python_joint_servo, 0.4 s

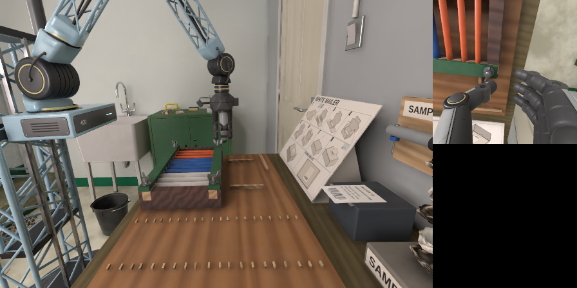R joints 10 36 23 113 -23 35 -61, 653 87 105, 0 0 -100, 1 100 0, 34, tips 0 -29 175, 30 29 178, 0 29 178, -30 29 178. Torso joints 566. Camera 595 -820 322, 3 96 -27, 100 -4 -5
arm.servo_j([0.177, 0.628, 0.402, 1.980, -0.409, 0.613, -1.067])
arm.gripper.move(0.034)
arm.move_thumb(0.000, -0.029, 0.175)
arm.move_index(0.030, 0.029, 0.178)
arm.move_middle(0.000, 0.029, 0.178)
arm.move_ring(-0.030, 0.029, 0.178)
torso.move(0.566)

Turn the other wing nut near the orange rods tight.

arm.servo_j([0.229, 0.592, 0.400, 2.055, -0.413, 0.569, -1.102])
arm.gripper.move(0.037)
arm.move_thumb(0.000, -0.032, 0.176)
arm.move_index(0.030, 0.028, 0.178)
arm.move_middle(0.000, 0.028, 0.178)
